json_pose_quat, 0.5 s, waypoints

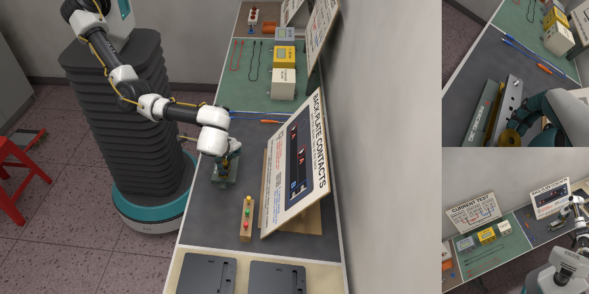R 489 -439 91, 0 0 -100, 20 98 0, 32, tips 15 23 124, 23 70 125, 6 70 125, -10 40 66, -21 39 59. Base. Camera 624 -1134 877, -14 69 -71, 99 15 -5
{"arm": {"position": [0.489, -0.439, 0.091], "rotation": [0.002, 0.099, 0.995, 0.000], "gripper": 0.032, "thumb": [0.015, 0.023, 0.124], "index": [0.023, 0.070, 0.125], "middle": [0.006, 0.070, 0.125], "ring": [-0.010, 0.040, 0.066], "little": [-0.021, 0.039, 0.059]}, "base": [0.000, 0.000, 0.000]}

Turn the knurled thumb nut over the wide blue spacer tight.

{"arm": {"position": [0.488, -0.438, 0.092], "rotation": [-0.003, 0.056, 0.998, 0.000], "gripper": 0.031, "thumb": [0.015, 0.024, 0.124]}}
